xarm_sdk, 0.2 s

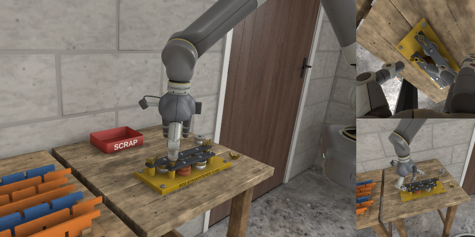R 548 169 94, 0 0 -100, 34 -94 0, 51, tips 0 -39 163, 30 121 160, 0 35 162, -30 125 157. Base. Camera 271 875 436, 34 -89 -30, -92 -38 7
arm.set_servo_cartesian([548.0, 169.3, 93.9, -179.8, 0.1, 20.2])
arm.set_gripper_position(284)
arm.move_thumb(0.0, -39.0, 162.8)
arm.move_index(30.3, 121.2, 160.1)
arm.move_middle(0.0, 35.1, 161.8)
arm.move_ring(-30.3, 124.9, 156.9)
base.move(0.0, 0.0, 0.0)

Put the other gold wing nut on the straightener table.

arm.set_servo_cartesian([550.6, 167.8, 91.8, -179.9, 0.0, 20.1])
arm.set_gripper_position(255)
arm.move_thumb(0.0, -38.0, 158.7)
arm.move_index(30.3, 125.1, 156.6)
arm.move_middle(0.0, 31.1, 159.8)
arm.move_ring(-30.3, 124.8, 157.1)
